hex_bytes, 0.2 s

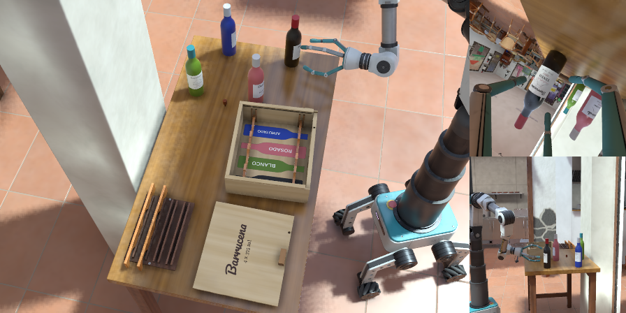R 232 1510 1381, -91 17 38, -39 0 -92, 104, tips 0 -59 200, 51 29 200, -50 29 200. Base. Camera 1611, -2 85 52, 100 3 0

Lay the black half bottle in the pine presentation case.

8057EA8997FA80781E66E800800800800800800800800800800800800
